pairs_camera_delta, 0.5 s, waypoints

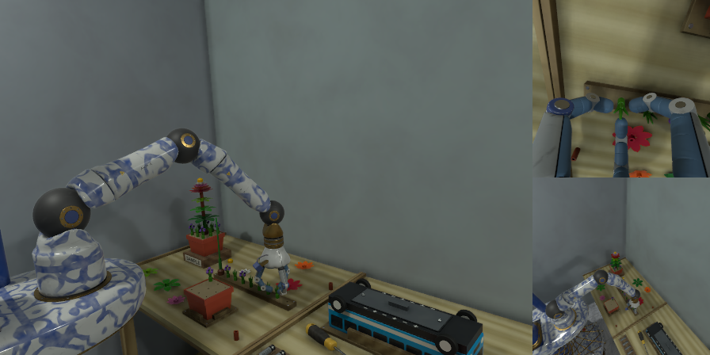R 34 352 1182, 7 98 18, -43 -13 89, 25, tips 0 -20 133, 18 10 133, -18 10 133. Base. Camera 599, -6 -98 -18

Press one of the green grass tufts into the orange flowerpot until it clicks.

position x=+1 y=+13 z=+3 rotation rx=-0.2 ry=+0.0 rz=+0.2 grip=-11 thumb thumb_x=+0 thumb_y=+6 thumb_z=+0 index index_x=-5 index_y=-3 index_z=+0 middle middle_x=+5 middle_y=-3 middle_z=+0 | base forward=+0 left=+0 turn_left=+0.0
